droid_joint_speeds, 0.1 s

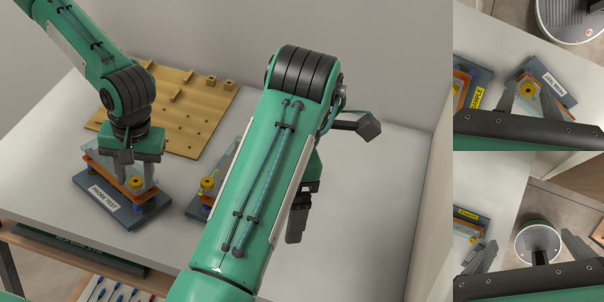R joints 49 5 -50 89 43 -116 58, 578 11 301, 0 0 -100, 0 -100 0, 110. L joints 22 55 -62 119 44 -81 -49, 374 267 107, 0 0 -100, -95 30 0, 41. Torso joints 856. Base. Camera 384 -530 917, 14 72 -68, 99 -15 5

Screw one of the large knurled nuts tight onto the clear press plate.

[0.00, 0.00, 0.00, 0.00, 0.00, 0.00, 0.00, 0.00, -0.34, -0.15, 0.45, -0.02, -0.05, -0.21, 1.99, 0.63, 0.000, 0.000, 0.000, 0.00]
